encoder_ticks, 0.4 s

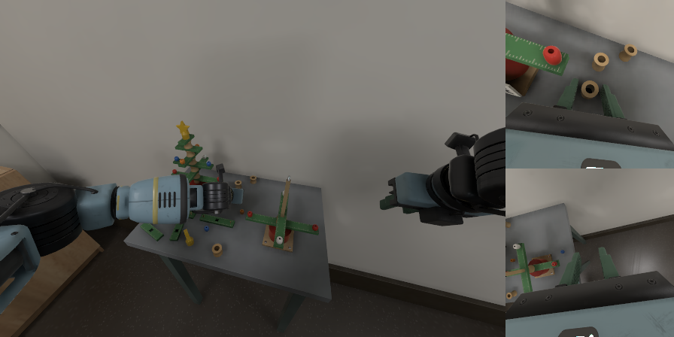R joints 150 70 -106 138 -103 87 81, 441 -310 1012, 47 -13 -87, -25 -97 1, 34. L joints 110 23 -103 90 -145 57 81, 661 77 817, 70 -10 -71, -14 -99 0, 42. Torso joints 384. Base. Head 0 38. Camera 209 0 1299, 79 0 -62, 0 -100 0
3750,2841,837,3616,881,3035,2975,34,3295,2315,871,3067,395,2702,2972,42,384,0,0,2048,2046,2483

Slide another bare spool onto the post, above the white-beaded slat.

3750,2841,837,3616,881,3035,2975,34,3295,2314,872,3065,395,2701,2971,2,384,0,0,2048,2046,2483
